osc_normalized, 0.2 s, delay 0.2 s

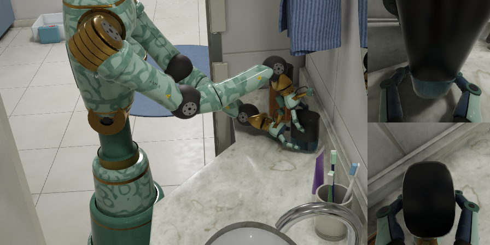R 530 -76 78, 45 -26 -85, -50 -86 0, 45, tips 0 -28 95, 0 28 96. L 524 -68 19, 81 -55 -22, -56 -83 0, 50, tips 0 34 96, 0 -27 97. Camera 279 -1229 795, -5 86 -51, 100 1 -9

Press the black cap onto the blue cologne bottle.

[-0.016, 0.010, 0.044, 0.000, 0.000, 0.000, -0.69, 0.000, 0.000, 0.000, 0.000, -0.010, 0.006, -0.064, 0.034, 0.014, 0.000, 0.000, 0.000, -0.81, 0.000, -0.032, 0.002, 0.000, 0.012, 0.001]
